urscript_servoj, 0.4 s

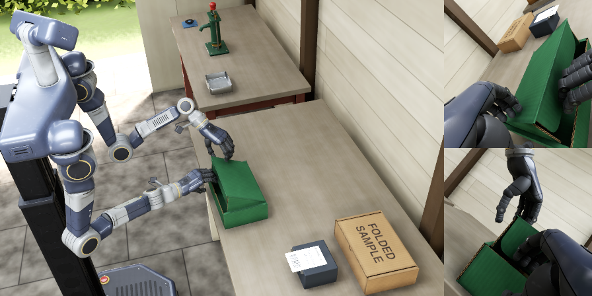R joints -11 -9 -26 82 -119 -18 118, 459 45 78, 66 26 -71, 65 26 71, 45, tips 15 16 124, 21 77 125, 4 76 125, -13 75 122, -27 79 109. L joints -8 19 13 91 29 -77 -47, 527 116 137, 11 -10 -99, -72 68 -15, 46, tips 15 -17 124, 21 -79 125, 4 -77 125, -12 -77 122, -27 -80 109. Torso joints 659. Base. Camera 340 -1298 1314, 11 77 -62, 98 -20 -8
servoj([-0.1910, -0.1530, -0.4546, 1.4332, -2.0704, -0.3116, 2.0543]) # right
rq_move(135) # right
set_thumb([0.015, 0.016, 0.124]) # right
set_index([0.021, 0.077, 0.125]) # right
set_middle([0.004, 0.076, 0.125]) # right
set_ring([-0.013, 0.075, 0.122]) # right
set_little([-0.027, 0.079, 0.109]) # right
servoj([-0.1353, 0.3236, 0.2259, 1.5850, 0.5128, -1.3526, -0.8262]) # left
rq_move(134) # left
set_thumb([0.015, -0.017, 0.124]) # left
set_index([0.021, -0.079, 0.125]) # left
set_middle([0.004, -0.077, 0.125]) # left
set_ring([-0.012, -0.077, 0.122]) # left
set_little([-0.027, -0.080, 0.109]) # left
set_torso([0.659])
set_base([0.000, 0.000, 0.0000])

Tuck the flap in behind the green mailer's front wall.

servoj([-0.2034, -0.1538, -0.4399, 1.4271, -2.1044, -0.3195, 2.0913]) # right
set_middle([0.004, 0.077, 0.125]) # right
set_ring([-0.013, 0.080, 0.122]) # right
servoj([-0.1383, 0.2908, 0.2249, 1.5722, 0.5197, -1.3209, -0.8446]) # left
rq_move(138) # left
set_index([0.022, -0.074, 0.125]) # left
set_base([0.000, 0.000, -0.0001])
